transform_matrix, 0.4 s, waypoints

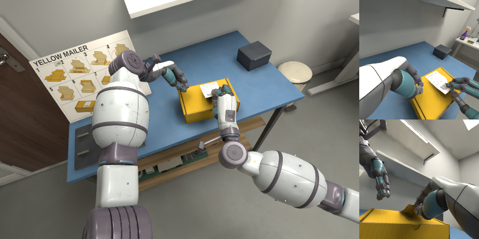R 782 -19 886, 89 -13 -43, 34 -41 84, 0, tips 22 50 153, 30 65 154, 6 69 153. L 859 88 910, -37 -47 -80, -88 46 14, 0, tips 21 -53 152, 30 -68 155, 6 -64 154. Base. Camera 377 206 1426, 55 -8 -83, -33 -94 -12
right matrix: 0.290 0.342 0.894 0.782 0.901 -0.412 -0.135 -0.019 0.322 0.844 -0.428 0.886; gripper: 0.000; thumb: 0.022 0.050 0.153; index: 0.030 0.065 0.154; middle: 0.006 0.069 0.153
left matrix: -0.304 -0.878 -0.371 0.859 -0.756 0.459 -0.467 0.088 0.580 0.139 -0.803 0.910; gripper: 0.000; thumb: 0.021 -0.053 0.152; index: 0.030 -0.068 0.155; middle: 0.006 -0.064 0.154
base: 0.000 0.000 0.000

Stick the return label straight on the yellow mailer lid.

right matrix: 0.289 0.338 0.896 0.781 0.901 -0.413 -0.134 -0.018 0.325 0.846 -0.424 0.881; thumb: 0.022 0.053 0.152; index: 0.030 0.062 0.153; middle: 0.006 0.069 0.154
left thumb: 0.022 -0.055 0.152; index: 0.030 -0.067 0.155; middle: 0.005 -0.064 0.155
